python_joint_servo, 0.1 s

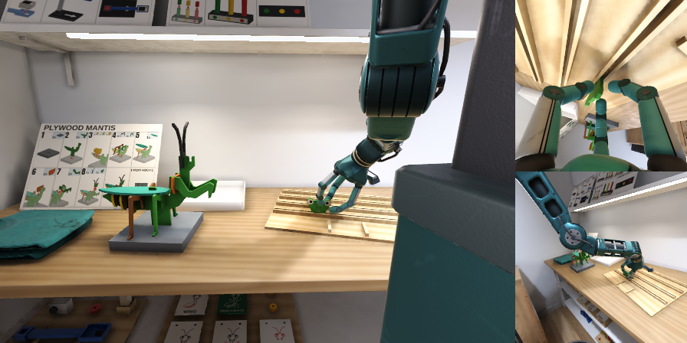R joints 37 16 60 45 -47 155, 491 -146 813, 20 46 -87, -91 41 0, 26, tips 0 -21 152, 18 11 152, -18 11 152. Torso joints 795. Base. Camera -142 180 1073, 95 -18 -24, -19 -98 0
arm.servo_j([0.639, 0.279, 1.047, 0.782, -0.812, 2.713])
arm.gripper.move(0.026)
arm.move_thumb(0.000, -0.021, 0.152)
arm.move_index(0.018, 0.011, 0.152)
arm.move_middle(-0.018, 0.011, 0.152)
torso.move(0.795)
base.move(0.000, 0.000, 0.000)

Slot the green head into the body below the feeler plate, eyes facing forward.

arm.servo_j([0.639, 0.282, 1.035, 0.788, -0.804, 2.705])
arm.move_thumb(0.000, -0.022, 0.153)
arm.move_index(0.019, 0.010, 0.152)
